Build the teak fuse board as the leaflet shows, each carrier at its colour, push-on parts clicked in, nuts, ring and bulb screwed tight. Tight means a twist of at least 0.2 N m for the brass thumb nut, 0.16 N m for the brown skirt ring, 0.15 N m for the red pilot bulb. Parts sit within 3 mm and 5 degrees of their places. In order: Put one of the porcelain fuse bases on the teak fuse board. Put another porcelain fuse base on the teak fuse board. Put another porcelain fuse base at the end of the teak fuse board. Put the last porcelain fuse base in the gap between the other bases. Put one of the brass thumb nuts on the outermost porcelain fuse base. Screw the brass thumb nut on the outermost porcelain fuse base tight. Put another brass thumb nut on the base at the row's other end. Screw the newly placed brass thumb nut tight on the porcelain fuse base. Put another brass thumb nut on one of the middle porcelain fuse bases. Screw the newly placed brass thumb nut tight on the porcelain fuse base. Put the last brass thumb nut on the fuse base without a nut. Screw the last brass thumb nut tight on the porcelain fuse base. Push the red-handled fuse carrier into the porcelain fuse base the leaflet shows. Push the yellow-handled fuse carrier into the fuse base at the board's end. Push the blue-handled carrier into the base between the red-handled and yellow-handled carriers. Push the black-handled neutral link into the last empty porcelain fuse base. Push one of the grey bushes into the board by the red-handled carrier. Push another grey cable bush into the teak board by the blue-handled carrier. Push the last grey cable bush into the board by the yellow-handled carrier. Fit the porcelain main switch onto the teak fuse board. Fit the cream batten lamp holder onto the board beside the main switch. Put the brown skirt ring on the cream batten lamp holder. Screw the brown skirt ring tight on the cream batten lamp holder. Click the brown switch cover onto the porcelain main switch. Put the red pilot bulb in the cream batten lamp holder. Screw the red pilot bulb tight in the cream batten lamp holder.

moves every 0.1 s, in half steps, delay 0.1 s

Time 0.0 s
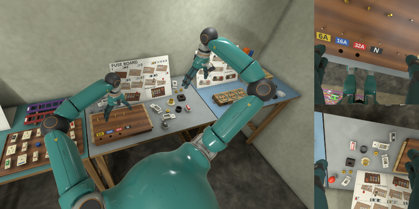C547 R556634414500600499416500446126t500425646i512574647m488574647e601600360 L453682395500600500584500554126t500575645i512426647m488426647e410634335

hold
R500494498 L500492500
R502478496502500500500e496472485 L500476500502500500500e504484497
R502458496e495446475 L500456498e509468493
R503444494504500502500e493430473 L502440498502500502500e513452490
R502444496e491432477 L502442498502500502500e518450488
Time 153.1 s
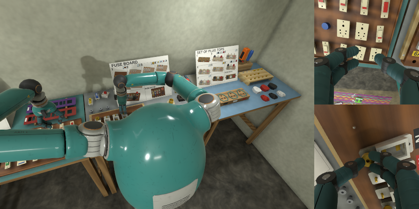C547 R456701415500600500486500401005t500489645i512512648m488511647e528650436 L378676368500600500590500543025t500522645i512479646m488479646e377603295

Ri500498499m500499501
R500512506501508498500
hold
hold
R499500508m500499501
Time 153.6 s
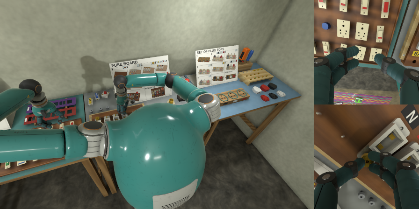C547 R456701415500600500466500406004t500489645i512510647m488511646e528651436 L378676368500600500590500543025t500522645i512479646m488479646e377603295

R499492508503496499500t500495500i500505500m500504501
R499492504501454498500t500488500i500512500m500513501
R501494498500408500500m500512499
R501498498500388500500m500508499
R500500500500382500500
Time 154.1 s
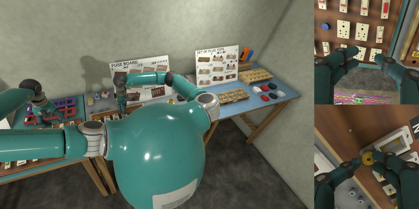C547 R456700416500600500498500400022t500480645i512519647m488519648e528648436 L377676369500600500590500543025t500522645i512479646m488479646e377603295

R498502499498382499500
R500502500499382497500
R500500500501382498500
R500500500500382500500
R501502498498382499500
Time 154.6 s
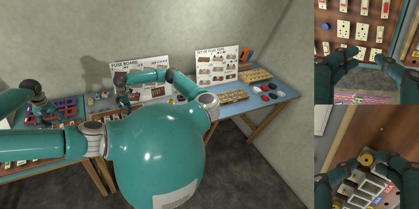C547 R456699416500600500588500452028t500477645i512522647m488522647e528643437 L377676369500600500590500543025t500522645i512479646m488479646e377603295

R501500498498382499500
R500500500500380500500
R500502500500382500500
R498502499498382499500e498498499
R500500500499382497500
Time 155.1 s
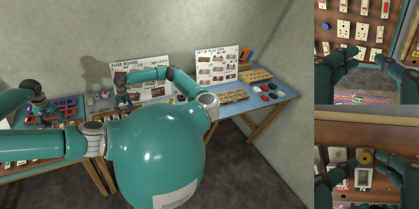C547 R456700416500600500577500564028t500477645i512522647m488522647e528640438 L378676369500600500590500543025t500522645i512479646m488479646e377603295

R501500498500382500500
R501500498500382500500
R501502498500382500500
R498500499500382500500
R500500500499382497500
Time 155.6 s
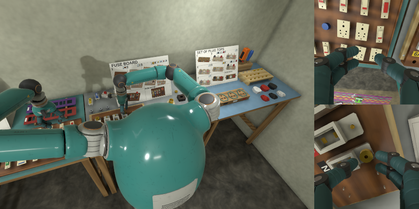C547 R456700415500600500490500599028t500477645i512522647m488522647e528638438 L378676369500600500590500543025t500522645i512479646m488479646e377603295

R500500500499380497500
R500502500500380500500
R500500500500382500500
R500500500500382500500
R498500499500390500500
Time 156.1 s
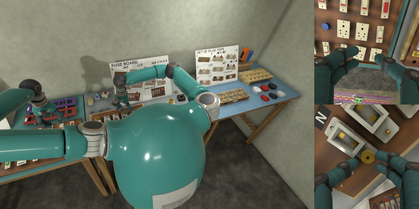C547 R456700415500600500407500537028t500477645i512522647m488522647e527635438 L378676369500600500590500543025t500522645i512479646m488479646e377603295

R500500500501430498500
R500500500501474498500
hold
hold
R499512502
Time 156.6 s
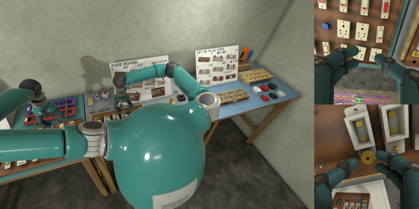C547 R456700415500600501401501484028t500477645i512522647m488522647e527634438 L377676369500600500590500543025t500522645i512479646m488479646e377603295

R499522504
R499522504
R499514502t500503500i500496500m500496500
R500510500t500504500i500495500m500495500
Rt500504500i500495500m500495500
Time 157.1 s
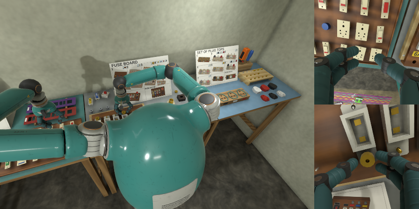C547 R456704416500600501401501485027t500478645i512522647m488522647e527636438 L378676369500600500590500543025t500522645i512479646m488479646e377603295

Rt500504500i500495500m500495500
Rt500504500i500499500m500495500
Rt500502500m500495500
R500500500500504500500t500499500m500495500
R500502500500516500500t500501499i500498499m500499499
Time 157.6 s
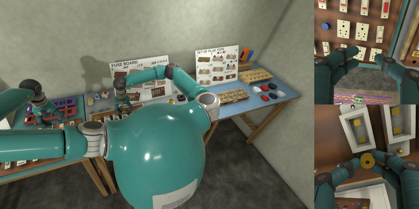C547 R456704416500600501401500485017t500482646i512518647m488514647e527637438 L378676369500600500590500543025t500522645i512479646m488479646e377603295

R500502500500530500500t500514495i500488496m500491496
R503500499500538500500t500526487i500479491m500482491
R503500499500538500500t500533481i500473488m500475487
R500500500500524500500
hold
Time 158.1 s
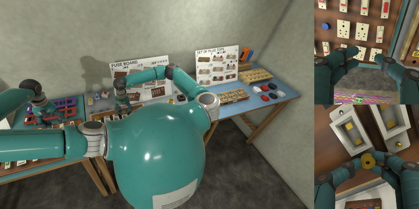C547 R456705416501600500401501510012t500485644i512517646m488513646e527637438 L378676369500600500590500543025t500522645i512479646m488479646e377603295

R500498500500502500500i500474488
hold
Rt500523488i500480492m500481492
Rt500508497i500493498m500493498
R500496500t500499500i500501500m500501500
Rt500498500i500502500m500502500
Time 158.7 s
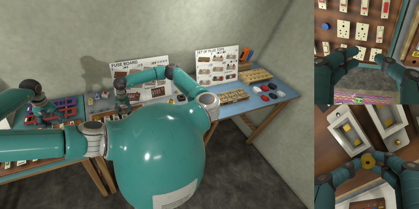C547 R456704416500600500401500514015t500484645i512518647m488513646e527637438 L377676369500600500590500543025t500522645i512479646m488479646e377603295

R500498500500498500500t500497500i500503500m500503500
R500500500500484500500m500503499
R500500500500468500500i500502499
R500500500500462500500t500499500i500501500m500504500
R500500500498464499500t500503501i500495500m500497501
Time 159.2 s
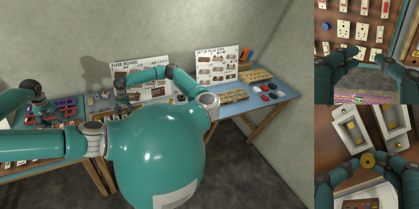C547 R456704416500600501400500499021t500481645i512521646m488517646e527637438 L378676369500600500590500543025t500522645i512479646m488479646e377603295

R500502500498476499500i500496501m500497501
Rt500504500i500495500
Rt500500499i500499500m500495500
R500502500t500513495i500490496m500491496
Rt500525488i500480492m500482492
